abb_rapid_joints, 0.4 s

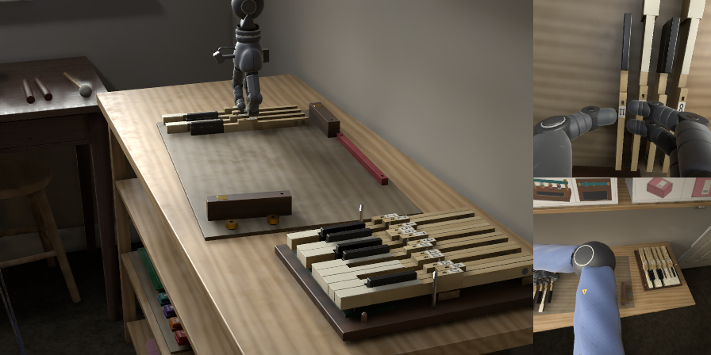R joints 100 7 -112 82 -71 12 81, 815 97 56, 0 0 -100, 10 100 0, 14, tips 0 -19 158, 15 17 160, -15 18 161. Torso joints 678. Base. Camera 174 -1884 714, 30 88 -37, 94 -33 -1
MoveAbsJ [99.7,7.1,-111.8,82.4,-70.8,12.2,81.0], vmax, fine, tool0;
g_MoveTo 14.2;
Set_thumb [0.0,-19.0,158.4];
Set_index [15.2,17.5,160.1];
Set_middle [-15.2,17.9,160.6];
Set_torso [678.3];
Set_base [0.0,0.0,0.0];

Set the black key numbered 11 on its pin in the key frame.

MoveAbsJ [99.6,7.1,-111.8,82.3,-70.6,11.9,81.0], vmax, fine, tool0;
Set_thumb [0.0,-18.8,158.3];
Set_index [15.2,17.4,160.1];
Set_middle [-15.2,17.2,160.5];
